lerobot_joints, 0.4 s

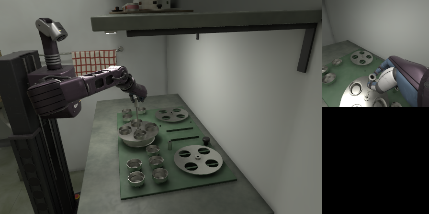R joints 127 64 -114 125 104 -44 49, 420 -99 1067, -18 44 -88, 93 37 -1, 7, tips 14 24 104, 14 48 105, 5 38 53, -9 36 47, -19 36 43. Torso joints 617. Base. Camera 499 -1017 1424, 3 92 -39, 100 -4 -3
{"j1.pos": 127.1, "j2.pos": 63.6, "j3.pos": -114.1, "j4.pos": 125.5, "j5.pos": 104.0, "j6.pos": -44.5, "j7.pos": 48.5, "grip.pos": 8, "thumb_x.pos": 13.8, "thumb_y.pos": 23.9, "thumb_z.pos": 104.4, "index_x.pos": 13.8, "index_y.pos": 48.4, "index_z.pos": 105.4, "middle_x.pos": 5.5, "middle_y.pos": 37.6, "middle_z.pos": 52.8, "ring_x.pos": -8.7, "ring_y.pos": 35.7, "ring_z.pos": 47.0, "little_x.pos": -18.6, "little_y.pos": 35.5, "little_z.pos": 42.7, "t1.pos": 617.2, "forward.pos": 0.0, "left.pos": 0.0, "turn_left.pos": 0.0}

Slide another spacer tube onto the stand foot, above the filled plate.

{"j1.pos": 119.6, "j2.pos": 64.0, "j3.pos": -120.3, "j4.pos": 128.6, "j5.pos": 90.0, "j6.pos": -35.7, "j7.pos": 53.4, "grip.pos": 0, "thumb_x.pos": 15.5, "thumb_y.pos": 35.8, "thumb_z.pos": 101.3, "index_x.pos": 15.3, "index_y.pos": 36.6, "index_z.pos": 101.2, "middle_x.pos": 5.5, "middle_y.pos": 37.1, "middle_z.pos": 53.4, "ring_x.pos": -8.8, "ring_y.pos": 36.0, "ring_z.pos": 47.0, "little_x.pos": -18.3, "little_y.pos": 35.6, "little_z.pos": 42.7, "t1.pos": 617.8, "forward.pos": -0.1, "left.pos": -0.1, "turn_left.pos": 0.0}
